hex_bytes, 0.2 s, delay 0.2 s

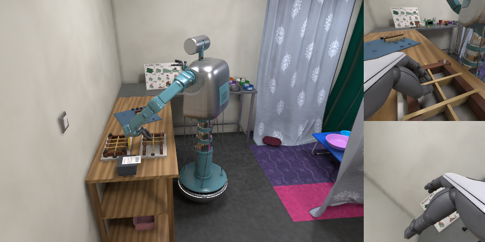R -83 618 2375, -95 -7 30, 31 -11 95, 96, tips 15 -12 123, 21 106 124, 4 106 125. L -248 971 1575, 64 76 11, 9 6 -99, 9, tips 15 -35 124, 21 -59 125, 4 -59 125. Base. Camera 1020, -1 47 88, 100 1 0

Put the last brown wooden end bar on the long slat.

8008008008008008000008008008008008008008008008008607F878F800800800DD97FF80F802800800800800800800800800800
